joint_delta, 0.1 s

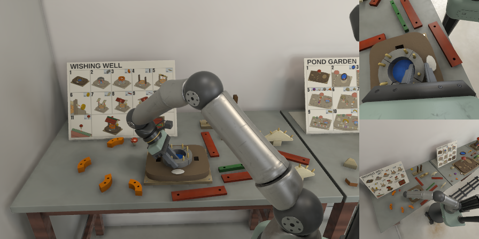R joints 6 42 -11 88 -12 83 151, 477 -172 955, -58 -18 -80, -30 95 0, 27. Torso joints 519. Camera 71 585 1611, 40 -78 -48, -89 -45 -1

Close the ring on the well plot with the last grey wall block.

R500500500500500500500511
